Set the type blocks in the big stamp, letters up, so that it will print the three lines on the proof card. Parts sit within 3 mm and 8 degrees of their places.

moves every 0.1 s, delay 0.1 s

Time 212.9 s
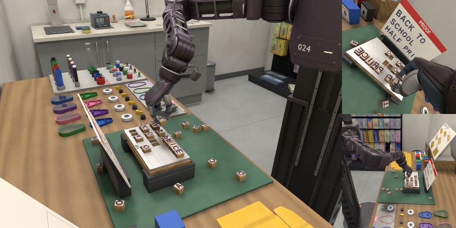C528 R489592422514599510412517455008t513524604i513552605m506538553r492535547l482535543e505524494

R499503499e500503499
Re500501500
hold
hold
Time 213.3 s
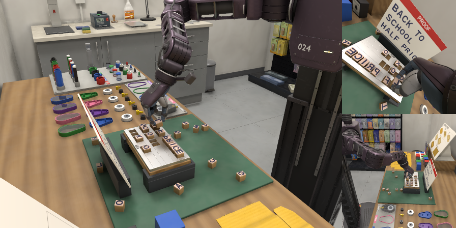C528 R487593422514598511411518459008t513524604i513552605m506538553r492535547l482535543e505524492

hold
hold
R500504500
R500508500
R501510501
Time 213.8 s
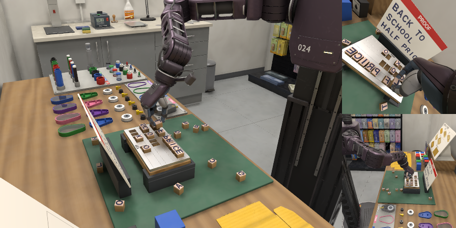C528 R487594422514598511411517459008t513524604i513552605m506538553r492535547l482535543e504524492

R502508502
R502505501
R501504500
R500502497
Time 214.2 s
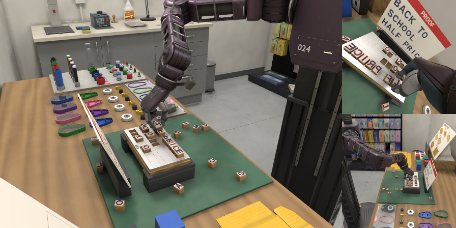C528 R487597423514598511411517459008t513524604i513552605m506538553r492535547l482535543e505525492

R500501495499501501500
R501501498492501502500
R502503503485500504500
R502503506481500505500
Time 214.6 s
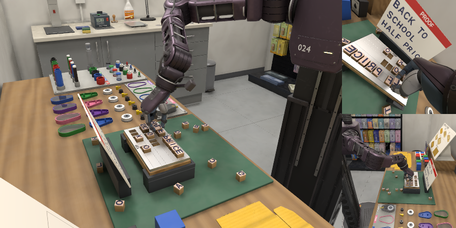C528 R487598422512599501410511458008t513524604i513551605m506538553r492535547l482535543e506527495

R502504506482500504500
R502503504489500503500
R502502501
R501501499
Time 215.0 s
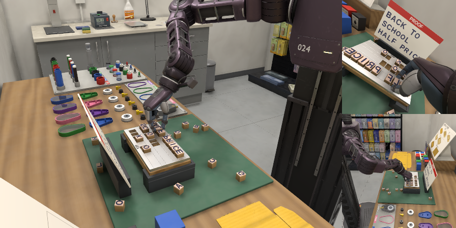C528 R487600424507599485410500457008t513524604i513552605m506538553r492535547l482535543e509529502

hold
R501500500
hold
hold
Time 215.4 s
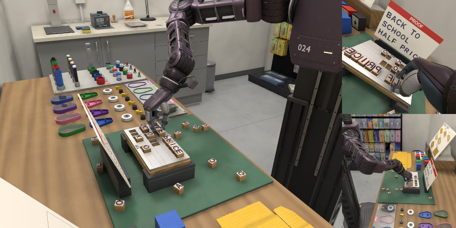C528 R487600424507599485410500457008t513524604i513552605m506538553r492535547l482535543e509529502

Rt500507498i501493498
Rt500499500i500499500
Rt500498500i500502500
Rt500496500i500504500
Rt500496500i500504500
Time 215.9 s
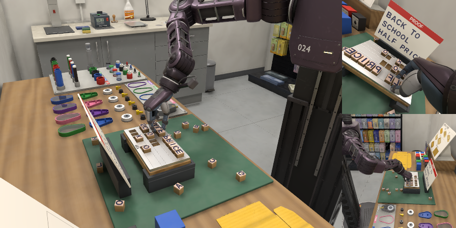C528 R487600424507599485410500457011t513522604i513553606m506538553r492535547l482535543e509529502

hold
Rt500499500i500503500m500499504r500499503l500499503
Rt500501500m500500505
Rt500501500r500498504l501498503
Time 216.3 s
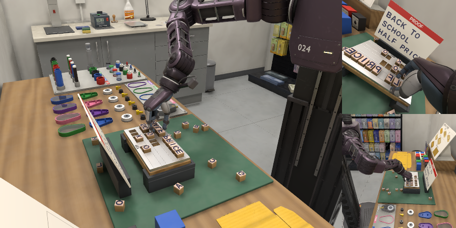C528 R487600424507599485410500457016t513519604i513557606m506538554r492535548l482534544e509529502

Rm499500505r500499505l501499504
Rm499500502
Rm500500502
Rm500500502r500500502l500500501
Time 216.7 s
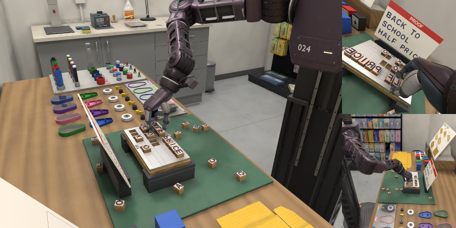C528 R487600424507599485410500457016t513520604i513559606m505537560r492534554l482533549e509529502

Rl500500501
hold
R501498500m500500501
R501492500
R500485500
R494482500
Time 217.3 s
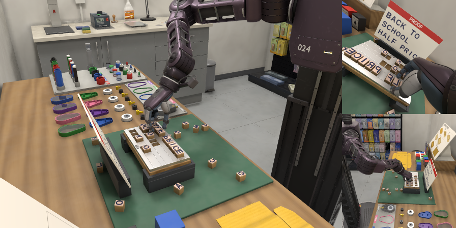C528 R487598424507599485410500457015t513520604i513559606m505537562r492533555l482533550e510528503

R486483501501500500500
R473487503502501501500
R462491505503502501500
R452494507504502502500
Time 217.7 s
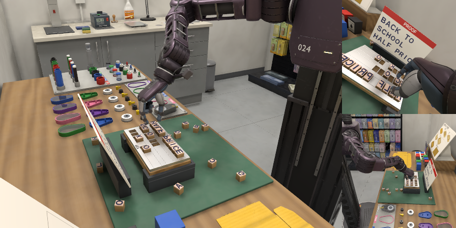C528 R480592425506599486409500458015t513520604i513559606m505537562r492533555l482533550e510525503

R447496508504502502500
R446497507504502502500e492496484
R448499507504502502500e490496479
R454502506504502503500
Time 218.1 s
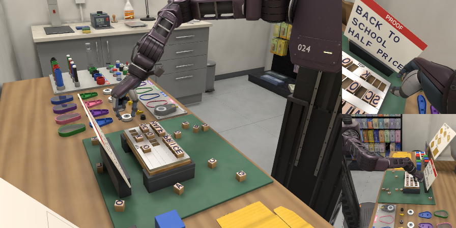C528 R458591428504600492408501460015t513520604i513559606m505537562r492533555l482533550e506524497

R462507506504502503500
R470513505503502502500
R477517503503502502500
R482523502503502502500
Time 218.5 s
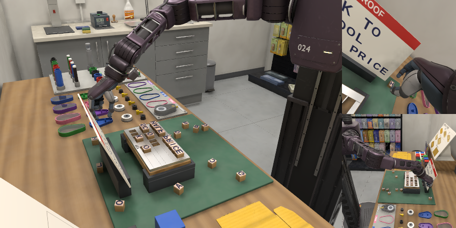C528 R443594431502600496407500463015t513520604i513559606m505537562r492533555l482533550e504526489

R485528502
R489526502502501501500
R493520501
R497512500501501501500
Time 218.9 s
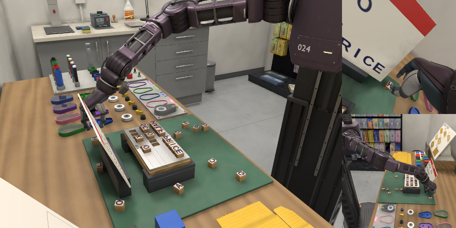C528 R437605432501600499407501464015t513520604i513559606m505537562r492533555l482533550e503531482

R500506500
R502502500
hold
hold
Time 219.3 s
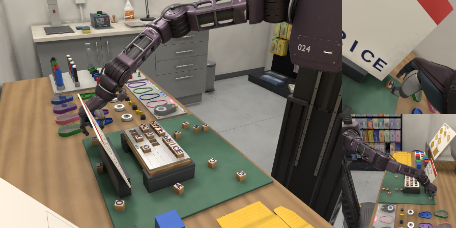C528 R436608432500600500406500465015t513520604i513559606m505537562r492533555l482533550e503533481

R501499500
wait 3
R501504500
R501509500
R501513500
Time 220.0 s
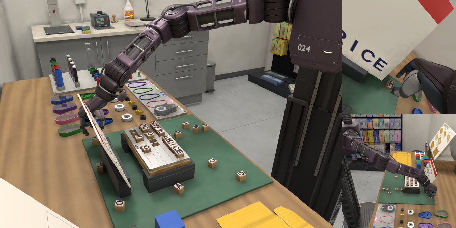C528 R436609432500600500406500465015t513520604i513559606m505537562r492533555l482533550e503534480

R501512500
R501510501
R501506500
hold
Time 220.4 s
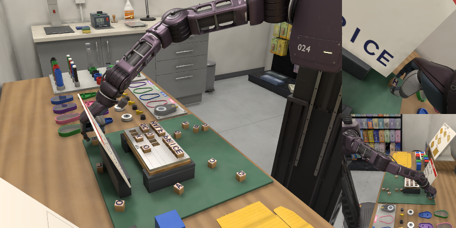C528 R436613432500600500406500465015t513520604i513559606m505537562r492533555l482533550e503536478

hold
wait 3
Rt500505500i500494500
hold
Ri500494500
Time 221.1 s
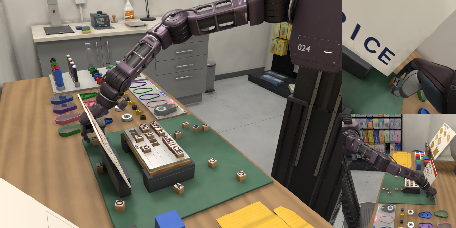C528 R436614432500600500406500465012t513522604i513556606m505537562r492533555l482533550e503537478

Rt500504500i501493500
Rt500503499i500494498
Rt501508498i502490497m500500498r500501498l500500499
Rt501514496i502486495m500500497r500500497l500500498
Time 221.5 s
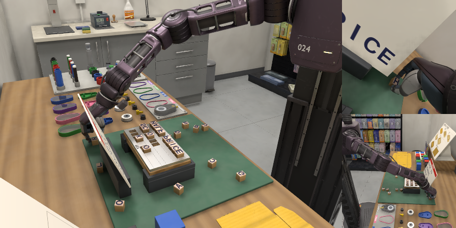C528 R436614432500600500406500465009t513523605i513552606m505537562r492533555l482533550e503537478

Ri502488496l501500498
Rt502516495i502487495m500500497r500500498l501500498
Rr500500498l501501498
Rm500500497r500500498l500500498
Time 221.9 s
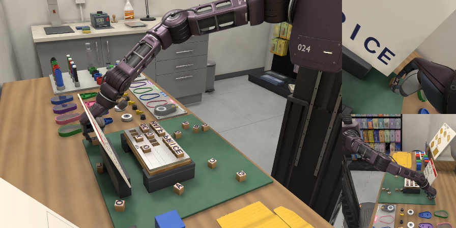C528 R436614432500600500406500465008t513524604i513552605m505537558r492534552l483533547e503537478

Rt501514496i502486495r500500498l500500498
R502495499
R502487499m500500498r500500498l500500498
R506478502501500500500e498483511
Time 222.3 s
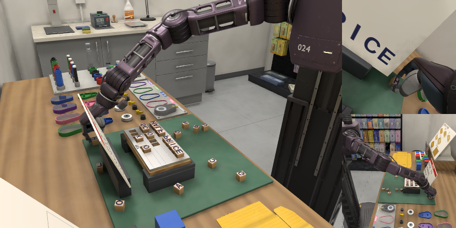C528 R436613432500600500406500465007t513525604i513552605m505537556r492534550l483533545e503536479

R513471505502499500500
R522469508504499499500m500500498r499501498l500501499
R529469509505499498500
R533472507506498498500
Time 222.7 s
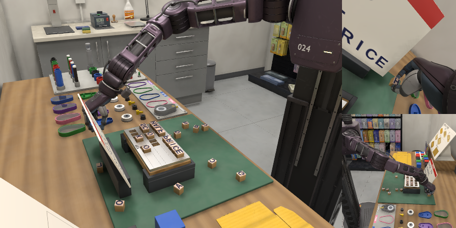C528 R442602434501600504407502464008t513525604i513552605m505537554r492534548l482533544e504527489

R534477503506498498500
R533484496506498498500
R533488490506498498500
R536492482506498497500
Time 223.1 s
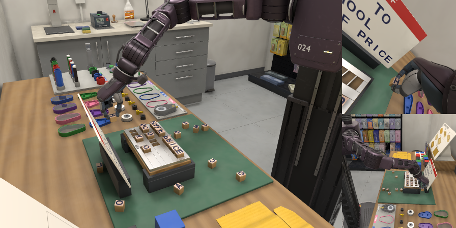C528 R455594435503599511408507462008t513525604i513552605m505537553r491534548l482534543e505523494

R539495476507498497500
R542497471507497498500e493496480
R541497470507497498500
R535499474506498498500
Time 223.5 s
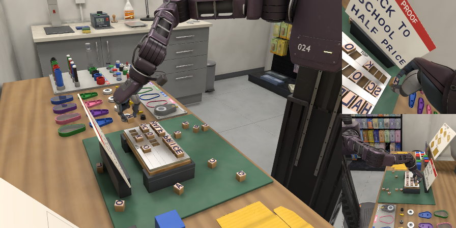C528 R470592426505598520409513460008t513525604i513552605m505537553r491534548l482534543e503522487

R527500481504499498500
R517501489503499499500
R509502494
R504502497
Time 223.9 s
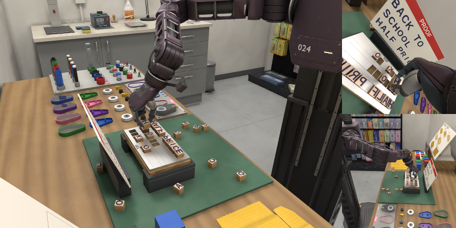C528 R479592419506596526410517459008t513525604i513552605m505537553r491534548l482534543e502522482

R502501499t503514496m500501499r500501499l500501499
hold
hold
hold
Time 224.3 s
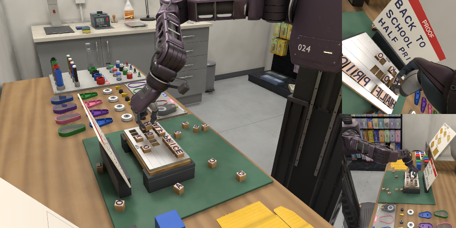C528 R480593419507596526410517459008t514525604i513552605m505538552r491535547l482535543e501523481

hold
R501504500
R500509501
R501510502500500501500
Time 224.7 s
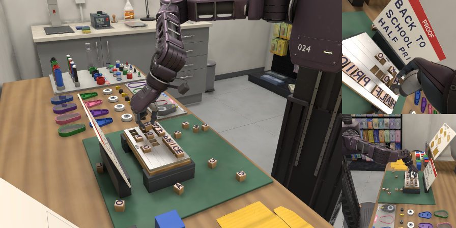C528 R480594419507596526410517459008t514525604i513552605m505538552r492535547l482535543e501524481

R502508503
R502505502
R501504500
R500502497
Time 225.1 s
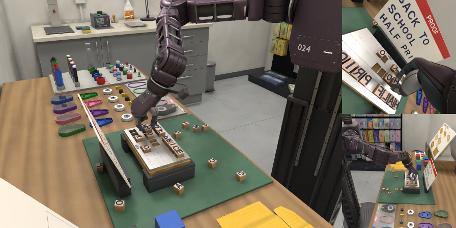C528 R480597420506596526410517459008t514525604i513552605m505538552r492535547l482535543e502525481

R500501495498500500500t500514496r500501500
R501501498492500502500
R502502503485500504500
R502503506481500505500
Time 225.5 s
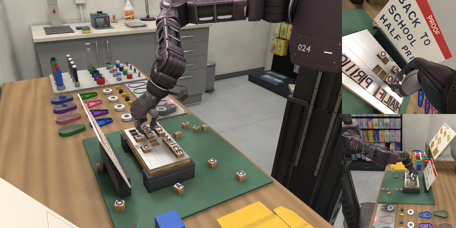C528 R479598418504598520410512458008t513524604i513552605m505538552r492536547l482535543e502526485

R502504506482500504500
R502504504489500502500
R502502501495500501500
hold
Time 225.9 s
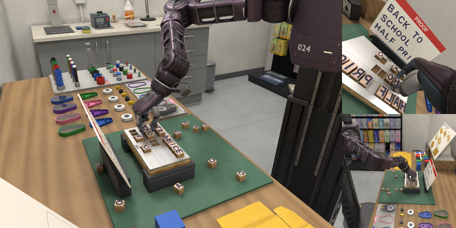C528 R480600420500600500410500457008t513524604i513552605m505538552r492536547l482535543e505528493

hold
R501500500
hold
hold
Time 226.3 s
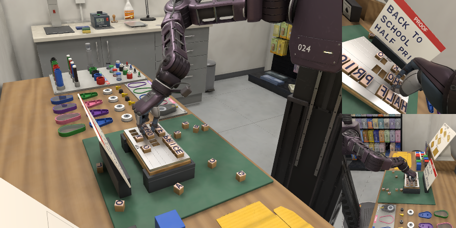C528 R480600420499600499410499457008t513524604i513552605m505538552r492536547l482535543e505529493

Rt501507498i501493498
R500500499t500501500i500499500
Rt500498500i500502500
Rt500496500i500504500
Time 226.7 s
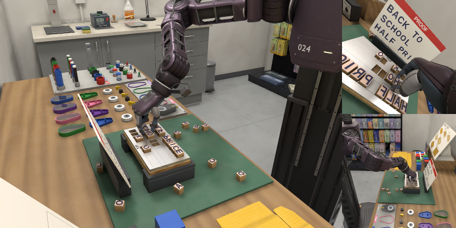C528 R479600420499600499410499457010t513523605i513553606m505538552r492536547l482535543e505529493

Rt500496500i500504500
hold
Rt500496500
R502495500
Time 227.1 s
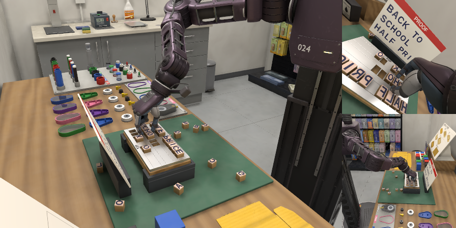C528 R479600420500600499410499457014t512521604i513557606m505538552r492536547l482535543e505529492

R502487500t500496500e500492503
R503481497501499501500t500496500e499490500
R506480491502498501500t501500500i500502500m500499502r500500501l500500501e497489495
R511485480504496502500t500502500m500498506r500497503l500498504e494495483
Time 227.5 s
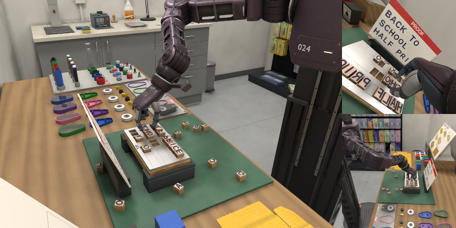C528 R480594419499600501410499456018t512518604i513557606m505538552r492536547l482535543e505525492

R517492468506494503500m500499507r500498505l500499503e491500470
R523497457507491504500m500499506r500499503l501499505e490503455
R527499450508489505500m500500505r500500502e491502445
R527501449509489506500r500501503l501499503e494499440
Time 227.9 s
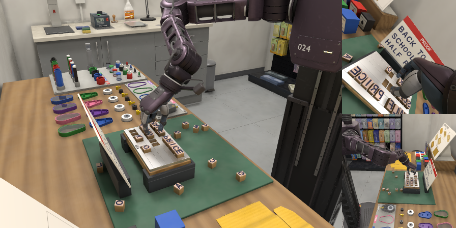C528 R488592403493599509416499446015t513520604i513559606m506536560r492534551l482533548e501525476

R526503452508490506500l500499502e498492439
R524507458507490505500r500500503l500500501e503487440
R521511465507491505500l500500501e507493447
R517518471506492505500e509506458
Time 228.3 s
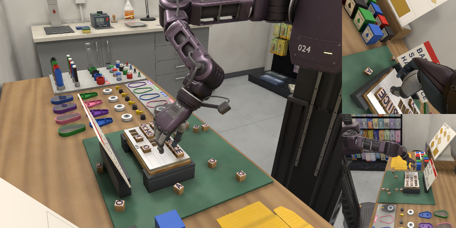C528 R497595386484597519424500435015t513520604i513559606m506536562r492534555l482533549e501522452

R515525475505492505500r500500501e511516463
R512527480504493505500e510516472
R509523486503495504500
R506517492502497502500
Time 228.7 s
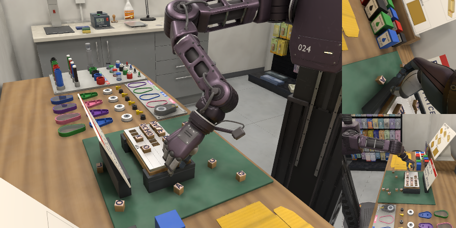C528 R501605378476594523430500428015t513520604i513559606m506536562r492534555l482533550e505528440

R504511497
R502505499
hold
hold
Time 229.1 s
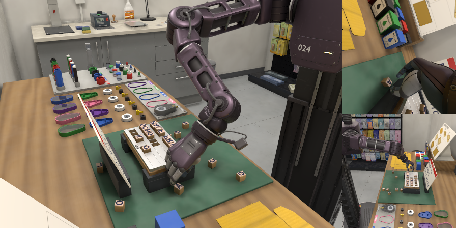C528 R501608377476594524431500427015t513520604i513559606m506536562r492534555l482533550e506530438

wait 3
R501505500t500502500i500496499
R502510500t500507499i500491498m500500499r500500499l500500499
R502513500500499501500t500502500i500497499m500500501r500499500l501500500
R502512500t500506499i500494499m500500499r500500499l500500499
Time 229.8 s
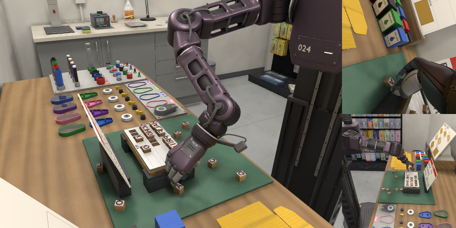C528 R501611377475594524431500427008t513524604i513553604m506536562r492534555l482533550e507533438

R502510500t500498501i499503501m500500501r500500501l500500501
R501507500
R501503499i499504501
Rt500499500i500502500
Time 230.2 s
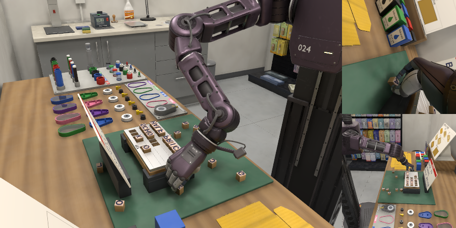C528 R501614377475594523432500427011t512523605i512555605m506536562r492534556l482533550e507535437

hold
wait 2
Rt500505500i500496500
hold
Rt500505500i500496500
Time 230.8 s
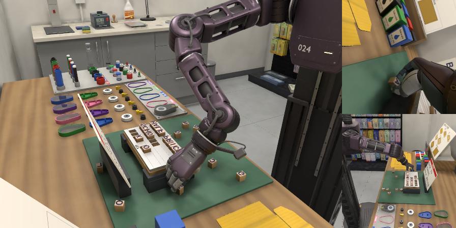C528 R501614377475594523432500427007t513525605i513554605m506536562r492534556l482533550e507535437

Rt500505500i500495500
Rt500502499i500498499
Rt501507498i501493498m500500499r500500498l500500499
Rt501512496i502489496m500500497l501500498
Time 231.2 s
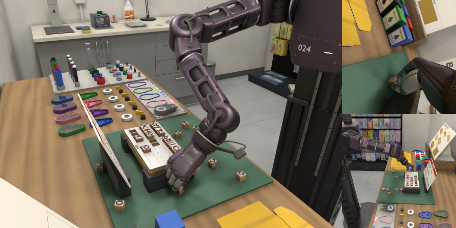C528 R501614377475594523432500427005t513527604i513552605m506536562r492534556l482533550e507535437

Rt501513496i502488496r500500497
Rt501513496i502487496m500500497l501500498
Rm500500497r500500498l501500498
Rr500500498
Rm500500497r500500498l500500498
R501495500
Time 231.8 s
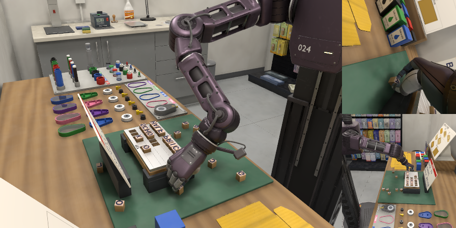C528 R501614377475594523432500427004t513528604i513551605m506537557r492534551l483533547e507535437

R501486500m500500497r500500498l500500498
R499474503500496498500e492479510
R496461507501489496500e487466521
R493456511501483495500m500501498r500501498l500501498e485461532
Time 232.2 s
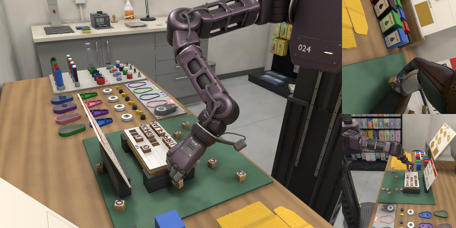C528 R501607378475594522435501424004t513528604i513551605m506537555r492534550l483533545e506532439

R492459513502480495500e487463536
R491467514502480495500
R490475515503481495500
R488482517503481495500r499501499l500501499
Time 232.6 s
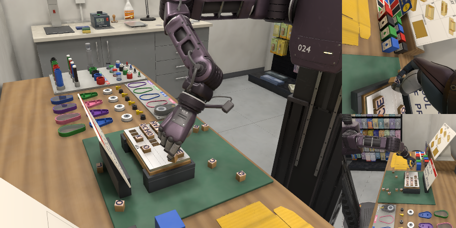C528 R497591384477596518460507409004t513528604i513551605m506538553r492535548l482534543e501515455

R486488519503482495500
R482494524503481495500e499491532
R478499530504478495500e499501535
R474503536505476495500e500505535
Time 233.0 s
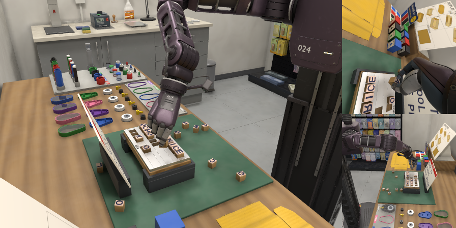C528 R490588393479596516487513402004t513528604i513551605m506538553r491535547l482535543e500511468

R471504539506474495500e502506533
R470505539506473495500e503514529
R471504538506473496500
R473504537506473496500
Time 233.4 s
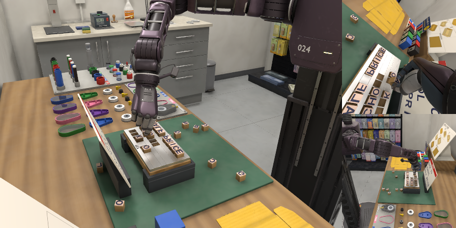C528 R477590409479596516522521405004t513528604i513551605m506538553r491535547l482535543e501516480

R480504530505478498500
R486504521504485499500
R493504511503492500500
R497503504502496500500
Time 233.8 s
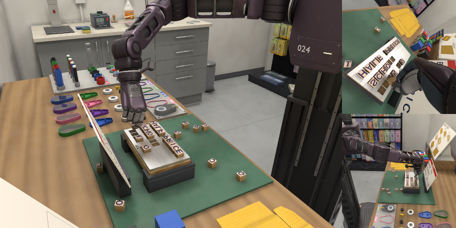C528 R470592419478596517543525413004t513528604i513551605m506538553r491535547l482535543e501520481

hold
hold
R502500500
hold
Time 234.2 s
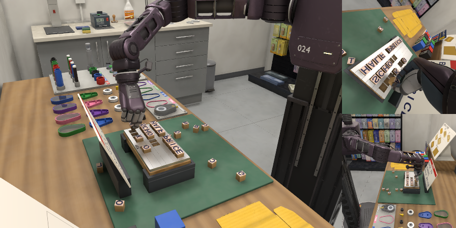C528 R470593419478596517545526414004t513528604i513551605m506538553r491535547l482535543e501520481

hold
R501500500
R502504501499500501500
R502508502498499501500
R502509503
